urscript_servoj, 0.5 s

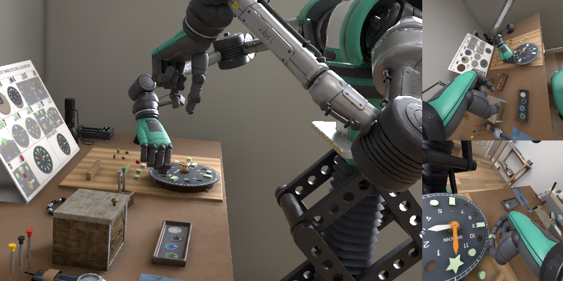R joints 76 31 -94 76 116 -65 -86, 455 -50 828, 1 1 -100, -48 88 0, 2, tips 18 34 106, 18 58 108, 7 44 67, -9 40 60, -21 40 54. L joints 26 58 -2 125 87 -89 -15, 401 230 1063, 0 0 -100, -57 82 0, 17, tips 15 -24 124, 15 -69 126, 7 -43 74, -10 -40 66, -21 -39 60. Torso joints 291. Base. Camera 386 1011 1206, -5 -97 -26, -99 3 10
servoj([1.3230, 0.5406, -1.6420, 1.3260, 2.0240, -1.1281, -1.4999]) # right
rq_move(249) # right
set_thumb([0.018, 0.034, 0.106]) # right
set_index([0.018, 0.058, 0.108]) # right
set_middle([0.007, 0.044, 0.067]) # right
set_ring([-0.009, 0.040, 0.060]) # right
set_little([-0.021, 0.040, 0.054]) # right
servoj([0.4572, 1.0148, -0.0333, 2.1759, 1.5127, -1.5473, -0.2596]) # left
rq_move(209) # left
set_thumb([0.015, -0.024, 0.124]) # left
set_index([0.015, -0.069, 0.126]) # left
set_middle([0.007, -0.043, 0.074]) # left
set_ring([-0.010, -0.040, 0.066]) # left
set_little([-0.021, -0.039, 0.060]) # left
set_torso([0.291])
set_base([0.000, 0.000, 0.0000])

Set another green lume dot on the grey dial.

servoj([1.2931, 0.6844, -1.6973, 1.6381, 1.9358, -1.0083, -1.3740]) # right
rq_move(255) # right
set_thumb([0.019, 0.041, 0.102]) # right
set_index([0.020, 0.050, 0.103]) # right
set_middle([0.007, 0.045, 0.063]) # right
set_ring([-0.010, 0.041, 0.057]) # right
set_little([-0.021, 0.041, 0.051]) # right
servoj([0.4587, 1.0148, -0.0348, 2.1760, 1.5121, -1.5480, -0.2590]) # left
rq_move(208) # left
set_base([0.000, 0.000, 0.0002])
